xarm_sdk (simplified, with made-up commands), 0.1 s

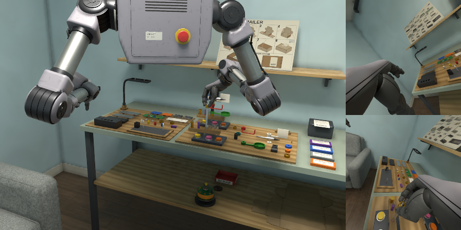R 403 -263 978, -14 25 -96, 87 50 0, 11, tips 15 34 124, 22 60 125, 5 60 125, -12 42 56, -28 40 51. L 339 310 1030, 50 0 -86, -86 0 -50, 96, tips 15 12 123, 26 -105 124, 5 -106 125, -16 -106 122, -40 -102 103. Base. Camera -1011 89 1377, 95 -12 -30, -12 -99 2
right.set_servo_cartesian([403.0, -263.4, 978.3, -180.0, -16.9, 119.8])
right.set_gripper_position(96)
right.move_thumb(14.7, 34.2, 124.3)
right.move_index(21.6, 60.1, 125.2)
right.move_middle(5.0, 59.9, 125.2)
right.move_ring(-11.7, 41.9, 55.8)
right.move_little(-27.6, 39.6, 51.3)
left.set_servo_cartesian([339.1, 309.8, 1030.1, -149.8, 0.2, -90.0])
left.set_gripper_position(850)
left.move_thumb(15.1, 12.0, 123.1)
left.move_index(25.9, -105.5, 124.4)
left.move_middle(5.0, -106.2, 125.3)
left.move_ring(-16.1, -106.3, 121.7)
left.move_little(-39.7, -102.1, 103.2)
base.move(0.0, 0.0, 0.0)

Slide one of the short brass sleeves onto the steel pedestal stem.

right.set_servo_cartesian([402.9, -263.5, 954.3, -179.9, -16.7, 119.8])
right.set_gripper_position(0)
right.move_thumb(15.8, 46.1, 120.5)
right.move_index(21.6, 54.5, 123.5)
right.move_middle(5.0, 54.1, 123.3)
right.move_ring(-11.6, 41.9, 55.7)
right.move_little(-27.4, 39.7, 51.2)
left.set_servo_cartesian([339.1, 309.9, 1030.1, -149.8, 0.2, -90.0])
left.move_thumb(15.0, 12.0, 123.1)
left.move_little(-39.7, -102.0, 103.2)
base.move(0.2, 0.1, 0.0)
